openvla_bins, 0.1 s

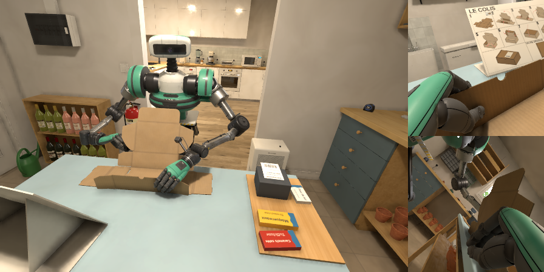R -410 70 1001, 70 70 11, 71 -68 -17, 0, tips 15 41 124, 22 51 126, 4 49 125, -12 51 121, -28 53 109. L -181 197 749, -65 75 13, 23 3 97, 0, tips 18 -45 122, 20 -60 124, 4 -51 125, -13 -52 122, -26 -53 108. Base. Camera 1341, 4 -90 -43

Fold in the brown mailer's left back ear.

129 133 120 130 127 128 0 128 128 128 128 128 128 128 128 128 128 128 128 128 128 128 128 128 128 128 128 128 0 128 128 128 128 128 128 128 128 128 128 128 128 128 128 128 128 128 128
